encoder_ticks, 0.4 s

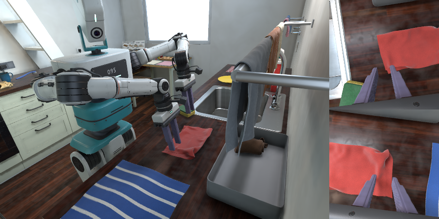R joints 103 15 -108 98 -91 70 -98, 470 -8 956, 20 4 -98, 2 -100 -4, 41. L joints 115 52 -110 120 -86 78 -112, 429 214 1012, 17 0 -99, 4 -100 0, 32. Torso joints 397. Base. Camera 823 -566 1444, -52 73 -44, 83 55 -6
3223,2215,825,3163,1018,2850,936,41,3357,2641,792,3414,1070,2939,773,32,397,0,0,2048

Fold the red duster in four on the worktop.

3231,2217,806,3178,944,2822,959,41,3407,2701,815,3487,1055,2973,792,32,397,0,0,2048
